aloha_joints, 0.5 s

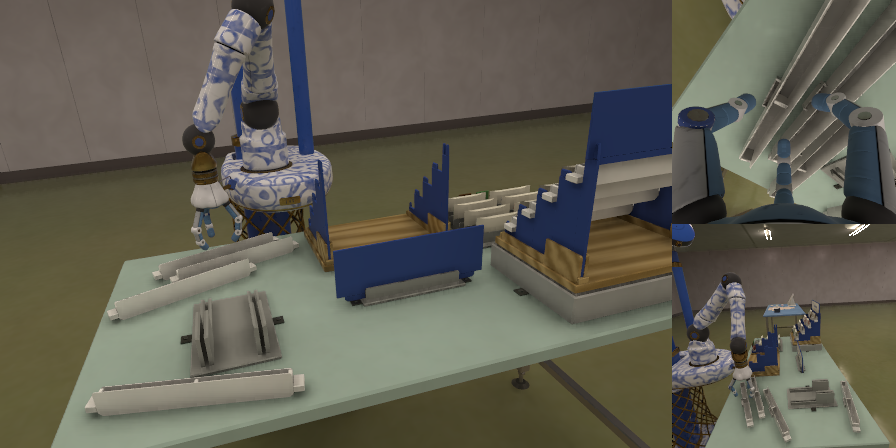R joints -5 37 -43 136 59 28 -106, 321 -172 61, 0 0 -100, 95 31 0, 72, tips 0 -44 146, 38 22 147, -38 22 147. Torso joints 522. Base. Camera 1435 -126 492, -91 22 -36, 26 96 -7
[-0.085, 0.640, -0.748, 2.376, 1.031, 0.497, -1.849, 0.51, 0.000, -0.044, 0.146, 0.038, 0.022, 0.147, -0.038, 0.022, 0.147, 0.522, 0.000, 0.000, 0.000]

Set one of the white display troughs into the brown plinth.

[0.034, 0.718, -0.611, 2.370, 1.213, 0.419, -2.024, 0.51, 0.000, -0.044, 0.146, 0.038, 0.022, 0.147, -0.038, 0.022, 0.147, 0.522, 0.000, 0.000, 0.000]
